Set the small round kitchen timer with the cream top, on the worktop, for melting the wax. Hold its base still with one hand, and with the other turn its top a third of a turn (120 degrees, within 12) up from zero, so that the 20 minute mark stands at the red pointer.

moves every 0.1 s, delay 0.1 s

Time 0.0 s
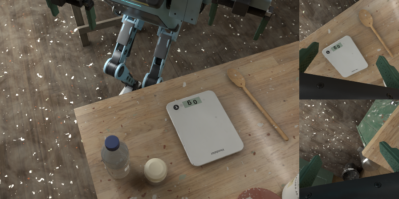C560 R449646396500600500591500458110e405626449 L556639381500600501591500459110e592613443

hold
L499502498
L496504494499501501500e503504493
L492508487499503502500e506509484
L488513480498505503500e503509480
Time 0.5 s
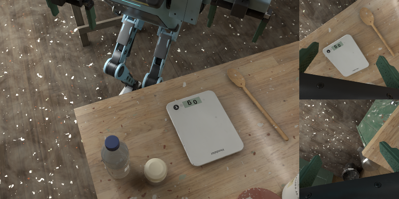C560 R449646396500600500591500458110e405626449 L554640380499600500591501458110e593613442

L482519470496506504500
L476524463495508505500
L474527458495509506500
L473528456494509506500e496514465
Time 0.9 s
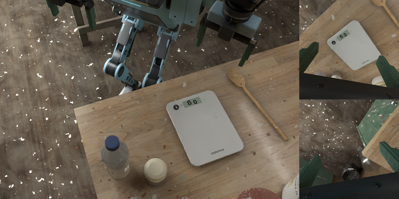C560 R449646396500600500591500458110e406626449 L546649366493600495585504448110e592617432

L473527456493509506500e495515466
L473527456493509506500
L473526456493509506500
L473525456493509506500
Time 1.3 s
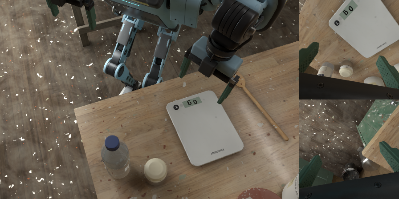C560 R449646396500600500591500458110e405626449 L534661347483598488577506437110e588622417

L473525456493509506500
L472525455492509505500
L472523455492508505500
L472523455492508505500e479521469
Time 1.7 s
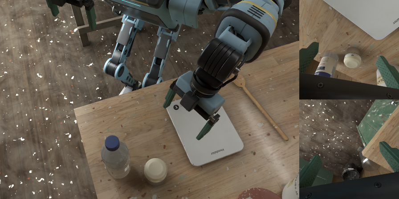C560 R449646396500600500591500458110e405626449 L522672328473595482568505427110e580627404

L476520459492508504500
L481516466493506504500
L485510476495504503500e487515484
L490506484497503502500e492513489
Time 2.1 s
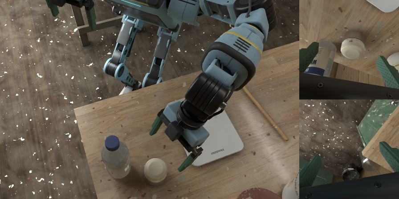C560 R449646396500600500591500458110e405626449 L513680312466591476560501420110e571634393

L496503491e497508495
hold
L500500500499500500500
hold
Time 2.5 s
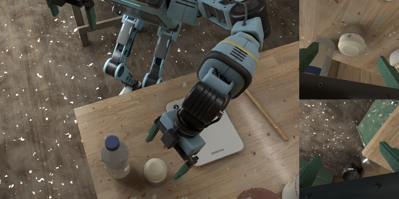C560 R449646396500600500591500458110e405626449 L511682309464590475558500419110e568638390

L500500500
L499502498
L498505496501500499481
L495512493501500498500
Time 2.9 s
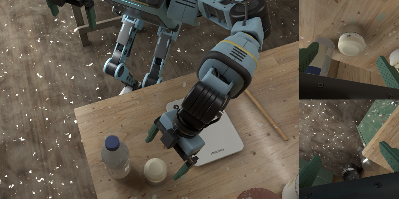C560 R449646396500600500591500458110e405626449 L510682309465590475558500419110e568638390

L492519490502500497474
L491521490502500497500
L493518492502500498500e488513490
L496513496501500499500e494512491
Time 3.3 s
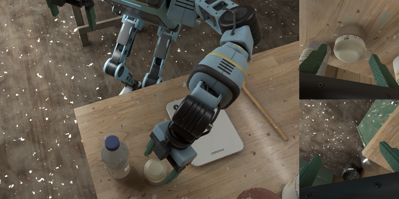C560 R449646396500600500591500458110e405626449 L507690305468592477558500419081e562641386

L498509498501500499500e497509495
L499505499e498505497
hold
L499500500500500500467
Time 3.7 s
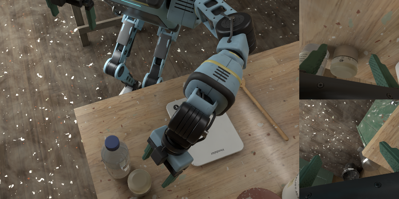C560 R449646396500600500591500458110e405626449 L506693304469593478558500419081e560645384

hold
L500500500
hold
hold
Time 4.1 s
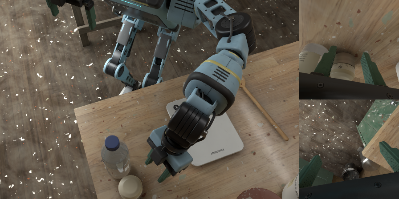C560 R449646396500600500591500458110e406626449 L506693304469593478558500419048e559645384

hold
L498499498499501502500
L496497496497503505509
L493494492494506511500
L490491488492508515508
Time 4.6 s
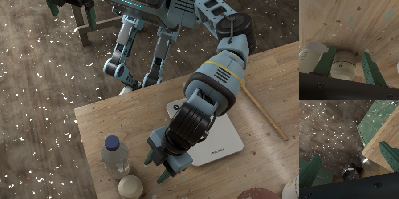C560 R449646396500600500591500458110e406626449 L505692303466591477556501417056e560646384

L489490486491509517500
L489490487491509517505
L490490488491508515500
L492491490492506513500
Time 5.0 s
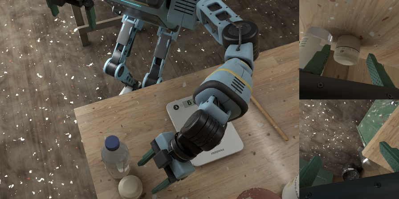C560 R449646396500600500591500458110e406626449 L501688298442577473545502411069e565652382

L494494493494504510500
L497496496496502506500
L499498498498501503500
L499500500499500501503
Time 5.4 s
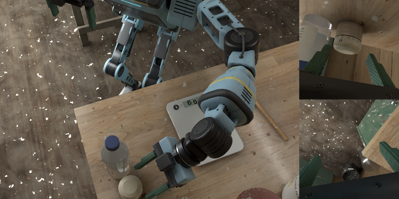C560 R449646396500600500591500458110e406626449 L498686295430565471538500408069e566657381

L500501500500500500500
hold
hold
hold
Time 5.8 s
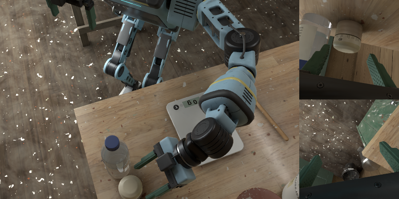C560 R449646396500600500591500458110e406626449 L498686295429564471538500408072e566657381

L497502499
L494504498
L491508496
L489510495
L488510495
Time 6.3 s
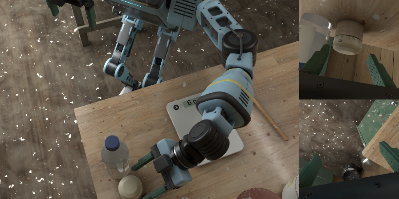C560 R449646396500600500591500458110e406626449 L496687294429564471538500407072e564658380

L488509496e489508494
L491507496e492509496
L493506497
L495504498
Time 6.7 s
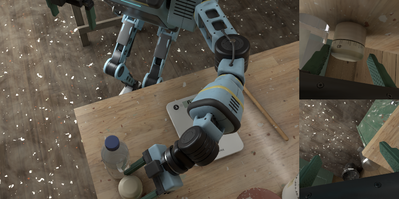C560 R449646396500600500591500458110e406626449 L491691292429564471538500407072e559661379

L497503499
L499501499
hold
hold
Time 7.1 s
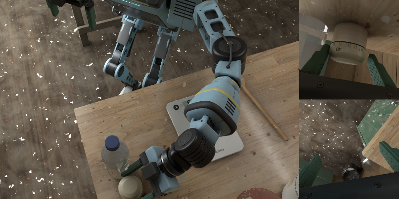C560 R449646396500600500591500458110e405626449 L489693291429564471538500408072e558662378

L500500500500500500475
hold
L500500500
hold
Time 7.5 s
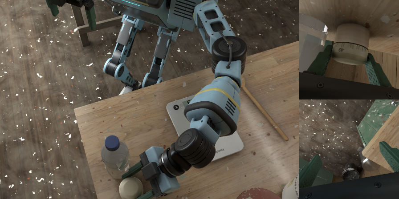C560 R449646396500600500591500458110e405626449 L489693291429564471538500408061e558662378

hold
hold
R501503500499502499500 L503498501
R503506499497506497500 L506495501
R506511497495511494500 L513490503
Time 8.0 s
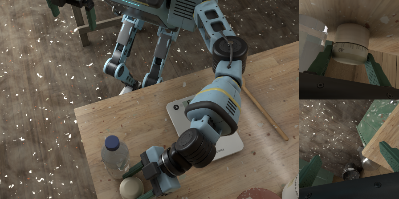C560 R449647396501600499590499456110e405626449 L490692291429564471538500408061e558662378

R509516496493515491500 L518486508
R512522494491521487500 L523484517
R514527493490526484500 L525484526
R516529492491527481500e468524501 L521486534
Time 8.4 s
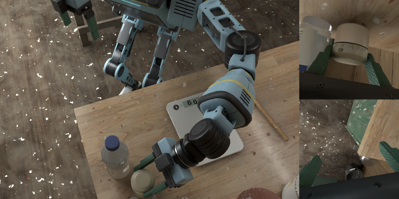C560 R454655394514598485573480435110e396630450 L498687296429564470538500408061e567659381

R517528492492527479500e470527500 L514490538
R516527491494526477500 L507493540
R516526491495525476500 L503494542
R517527491496524475500 L500496543
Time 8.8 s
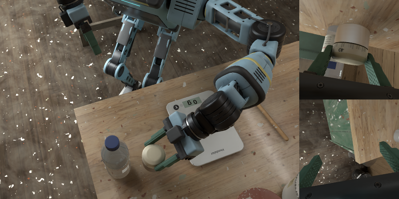C560 R461667390533587465532454417110e383640451 L504683313429564470538500408061e585657390

R517526490497523474500 L497498543
R517526488498522473500 L494499542
R517525488499521471500 L492500542
R517523488501519470500 L491503541
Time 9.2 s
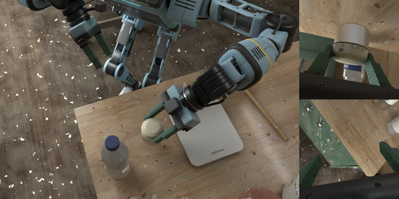C560 R468678385549569447483447417110e375650452 L502682332429564470538500408061e596658399

R518523487502516469500 L490504541
R519522486502514468500 L488507540
R519520486503513468500 L487509538
R517516486503511471500 L488511533
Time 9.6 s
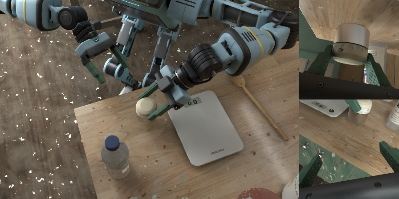C560 R476688380562544435443467424110e373668449 L498684349429564471538500408061e602659404

R514512486503508475500 L491513526
R512508488502506480500 L493515518
R509506490502504485500 L495514511
R507504493501502489500e509524501 L497511505
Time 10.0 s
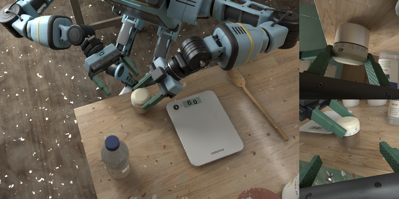C560 R483693374566524429428493431110e378694446 L494690360429564471538500407061e604661405

R504502496500501493500 L499507502
R501501498500501497500
R500500499 L501502501500500499500
hold
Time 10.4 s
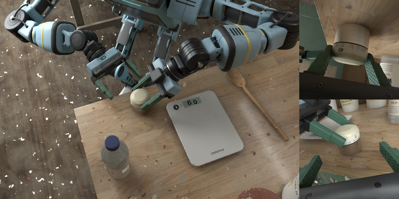C560 R484693373567519428427500432110e381702447 L493692360429564471538500407061e604661405

hold
R502501498 L501501500501500499519
R505503496 L502499500
R510505492 L502499500501499497500
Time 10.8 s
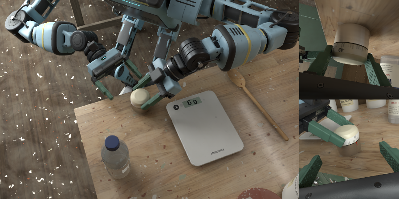C560 R484694372567519428427500432110e381702446 L494692360429564471538500408067e604661405

R513506488500500500492 L501499500502497493500e493493494
R514507486 L500500500506495487500
R514507485500500500484 L500501500509493481500
R515506485 L500500500511492479500
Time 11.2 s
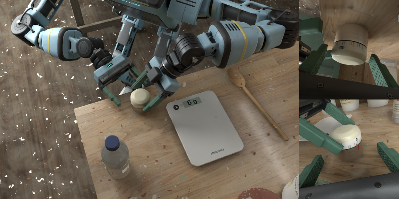C560 R490697366567519428427500432095e387703443 L494692360441575472543500410080e600657403

R514506486500500500492e516498491 L501501501511492480500
R512505488 L501501501511493482500
R510502491 L501500501510493484500
R506501494 L500500500507495489500
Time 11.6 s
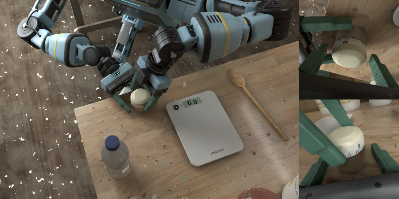C560 R496699361567519428427500432080e393703440 L495692361468593480553500415080e587644397

R503501496500500500467 L500500500504498494467
L501501500502499497500
hold
R500500500
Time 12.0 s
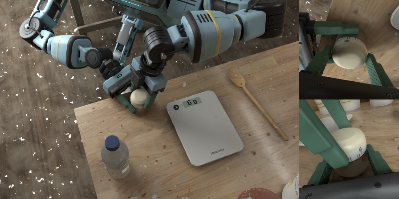C560 R497699359567519428427500432061e396703438 L495693361477596484556500417062e580639395

L499500501
hold
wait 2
L499500500500504500500
L500500500500510500500
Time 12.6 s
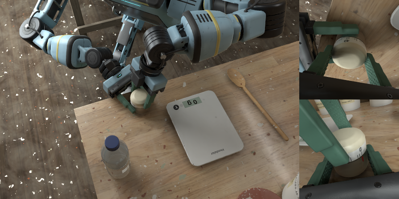C560 R497699359567519428427500432061e396703439 L495693361477596484556500417061e580639395

L500500500500519500500
L500500500500527500500
L500500501500533500500
L500500501500537500500
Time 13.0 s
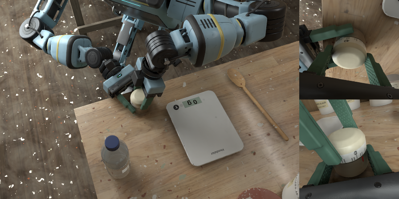C560 R497699359567519428427500432061e396703438 L495693361474596493527500404061e580641394

L500500500500539500500
L500500500500540500500e492511490
L500500500500540500500
L500500500500540500500
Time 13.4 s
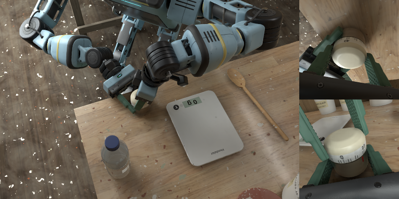C560 R497699359567519428427500432061e396703438 L495693361474596509469500405061e578646391

L500500500500540500500
L500500500500540500500
L500500500499539500500
L500500500499539500500
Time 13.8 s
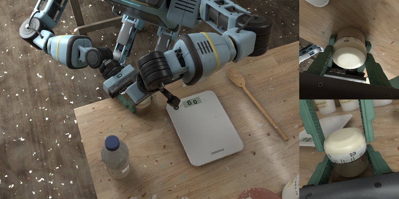C560 R497699359567519428427500432061e396703438 L495693361484596522421501439061e572647387

L500500499500535500500
L500500499500530500500
L500500499499522501500
L500500500499513500500
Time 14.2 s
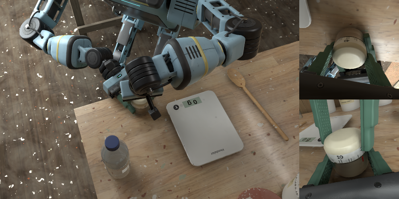C560 R497699359567519428427500432061e396703438 L495693361496596528401500484061e564648384

L500500499500506500500
hold
hold
hold
R501500501500500500521 L500500500499499500519
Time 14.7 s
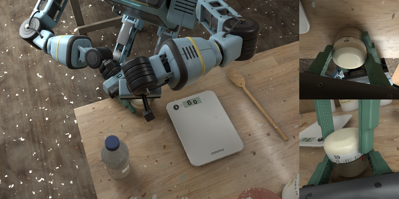C560 R497699359567519428427500432061e396703438 L495692361498596528400500493061e562648383

hold
hold
hold
R498500501 L500498499
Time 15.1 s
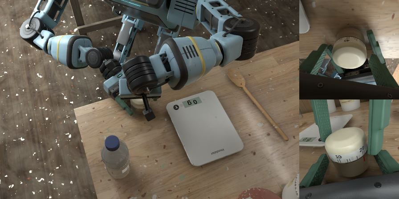C560 R497699359567519428427500432082e396703438 L495692361498596527400500492080e563648383

R495499504 L501494498e499501499
R490497510500500500506 L501485499500500500506
R483495517 L502475500
R478494523500500500506e474500513 L503467504500500500506
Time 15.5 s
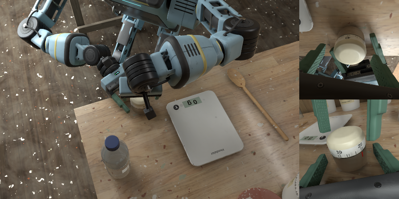C560 R494698362567519428427500432088e393704440 L496688360498596527400500492086e562647383

R474493527e470498516 L505463511
R473492529500500500505e468498519 L508462517500500500506
R473491530e469497520 L509465523
R477492525 L508473523
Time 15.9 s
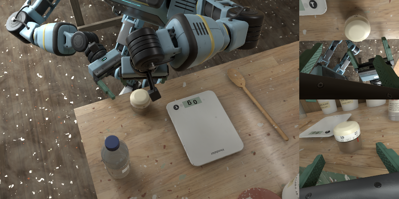C560 R483695374566519428426500432098e381704447 L498672365498596527400500492098e563641386

R483495517 L506482518
R492498509 L504491510
R497499503 L502497503
R500500500500499500503 L500499500501500500503
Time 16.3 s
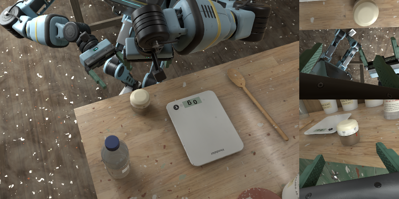C560 R477693381567519428426500432098e373703453 L501665372498596527400500492098e567638389

R500500500
R500500500500500500500
hold
hold
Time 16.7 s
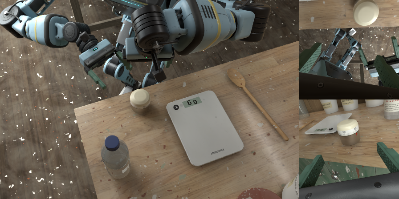C560 R477693381567519428427500432101e373703453 L501665372498596528400500492101e566638389

hold
hold
hold
hold
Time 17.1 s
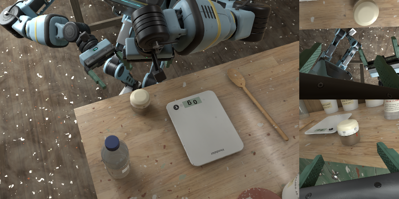C560 R477693381567519428427500432101e373703453 L501665372498596528400500492101e566638389

hold
hold
hold
hold
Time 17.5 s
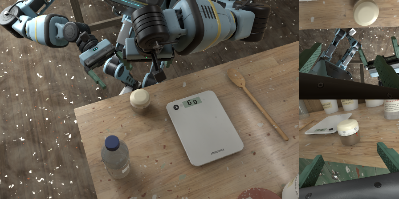C560 R477693381567519428427500432101e373703453 L501665372498596528400500492101e566638389

hold
hold
hold
hold
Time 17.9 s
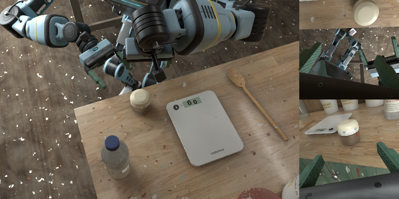C560 R477693381567519428427500432101e373703453 L501665372498596528400500492101e566638389

done
